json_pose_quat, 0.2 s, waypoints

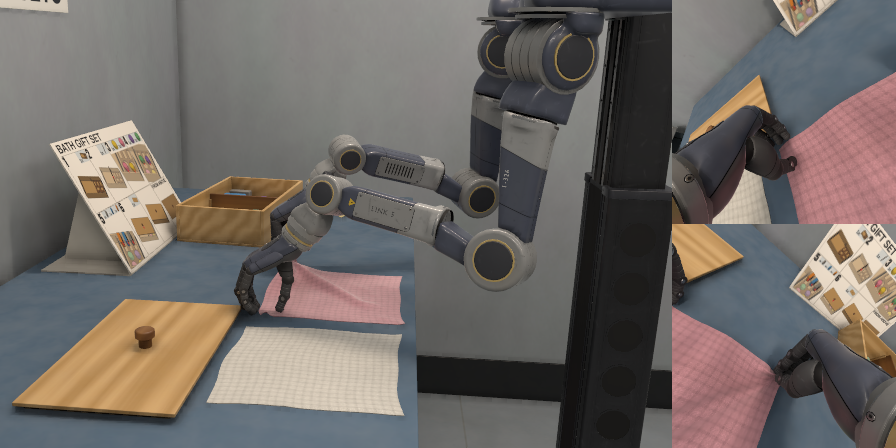R 506 -110 45, 0 5 -100, 100 -1 0, 0, tips 14 38 123, 21 47 125, 4 46 125, -13 47 121, -27 49 109. L 513 103 15, 0 -2 -100, -100 1 0, 28, tips 15 -25 125, 21 -68 126, 4 -68 125, -13 -69 122, -28 -71 109. Base. Camera 301 1261 475, 8 -96 -26, -100 -8 2
{"right": {"position": [0.506, -0.110, 0.045], "rotation": [0.015, -0.709, -0.705, -0.018], "gripper": 0.000, "thumb": [0.014, 0.038, 0.123], "index": [0.021, 0.047, 0.125], "middle": [0.004, 0.046, 0.125], "ring": [-0.013, 0.047, 0.121], "little": [-0.027, 0.049, 0.109]}, "left": {"position": [0.513, 0.103, 0.015], "rotation": [0.008, 0.705, -0.709, 0.006], "gripper": 0.028, "thumb": [0.015, -0.025, 0.125], "index": [0.021, -0.068, 0.126], "middle": [0.004, -0.068, 0.125], "ring": [-0.013, -0.069, 0.122], "little": [-0.028, -0.071, 0.109]}, "base": [0.000, 0.000, 0.000]}

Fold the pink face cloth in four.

{"right": {"position": [0.507, -0.110, 0.045], "thumb": [0.020, 0.070, 0.107], "index": [0.019, 0.029, 0.115], "middle": [0.005, 0.038, 0.119], "ring": [-0.013, 0.048, 0.121]}, "left": {"gripper": 0.021, "thumb": [0.015, -0.031, 0.125], "index": [0.021, -0.062, 0.126], "middle": [0.004, -0.063, 0.125], "ring": [-0.013, -0.064, 0.122], "little": [-0.028, -0.066, 0.109]}}
